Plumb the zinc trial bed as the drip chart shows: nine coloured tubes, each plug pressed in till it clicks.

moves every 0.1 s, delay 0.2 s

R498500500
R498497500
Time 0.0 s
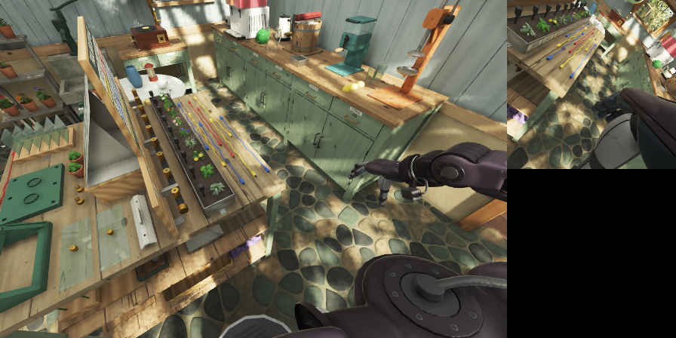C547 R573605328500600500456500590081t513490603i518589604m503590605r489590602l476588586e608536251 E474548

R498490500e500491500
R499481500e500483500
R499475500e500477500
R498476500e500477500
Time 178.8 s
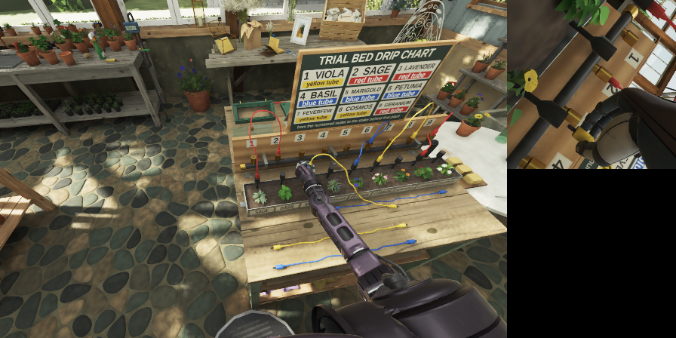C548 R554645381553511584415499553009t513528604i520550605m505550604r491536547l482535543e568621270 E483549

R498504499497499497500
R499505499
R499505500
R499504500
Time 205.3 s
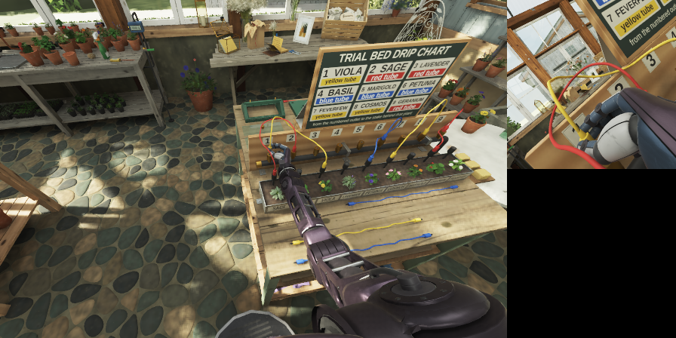C548 R517636396429513569568492572007t512530605i520549605m505551605r491535547l482535543e543621285 E483549

hold
hold
R500499498
hold
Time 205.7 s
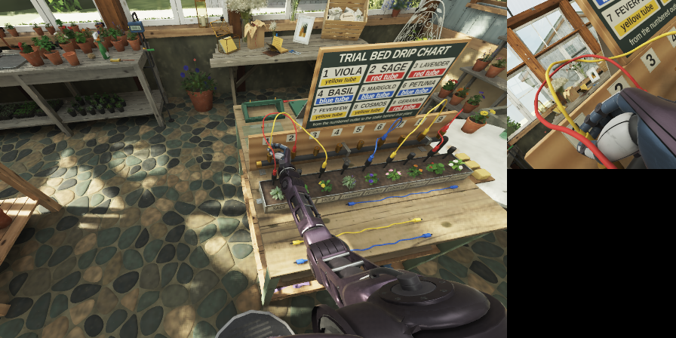C548 R517636396429513569568492573007t512530605i520549605m505551605r491535547l482535543e543621285 E483549

hold
hold
R499499499
hold
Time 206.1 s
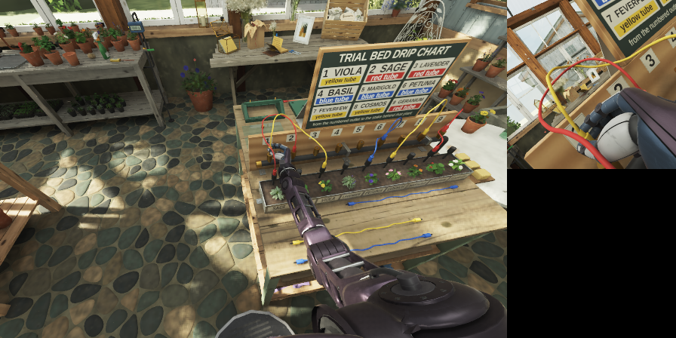C548 R517636396429514569568492573007t512530605i520549605m505551605r491535547l482535543e543621285 E483549

R499502499499501500500
R499505499
R499506499
R499505499
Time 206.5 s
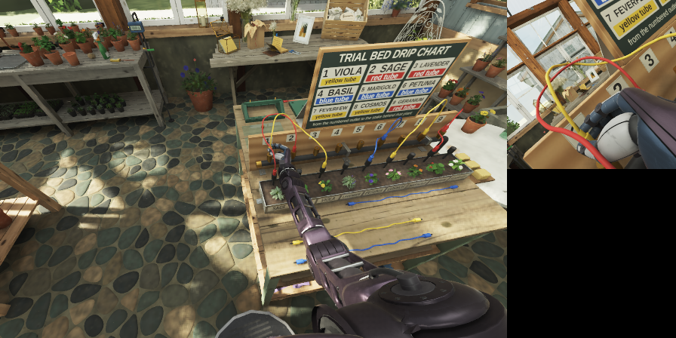C548 R517637396429514569569492572007t512530605i520549605m505551605r491535547l482535543e542621285 E483549

R500505499
R499504498
R499503498
R499503499499500500500
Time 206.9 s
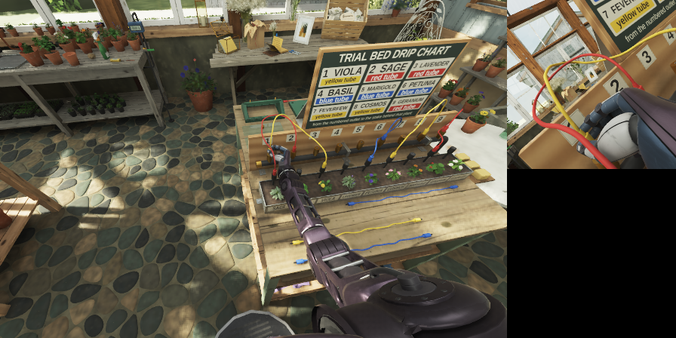C548 R517639396429514569569492572007t512530605i520549606m505551605r491535547l482535543e542621285 E483549

hold
hold
hold
hold
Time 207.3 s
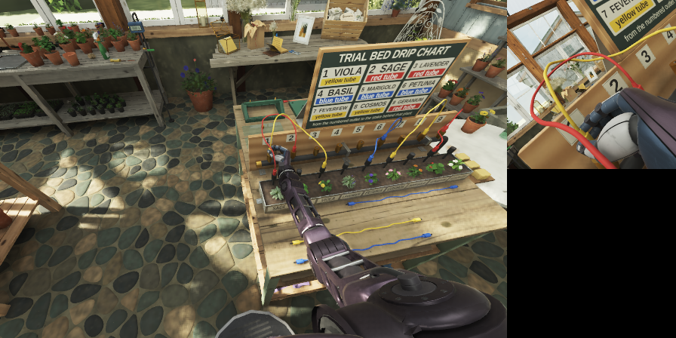C548 R517639396429514569569493572007t513530605i520549606m505551605r491535547l482535543e543621286 E483549

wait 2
R498504498
R498506498t503524489i498488495m500488494r500501500
R497508498t503526488i497487495m500487494
R498508498i497486494m499486493
